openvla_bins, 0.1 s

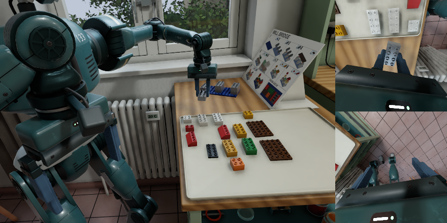R -126 103 342, 9 88 47, -53 44 -73, 110. L 146 -75 891, 9 88 46, -95 -6 30, 30. Base. Camera 1315, -9 -88 -47

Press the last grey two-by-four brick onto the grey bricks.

128 128 128 128 128 128 255 132 118 144 129 131 130 1 128 128 128
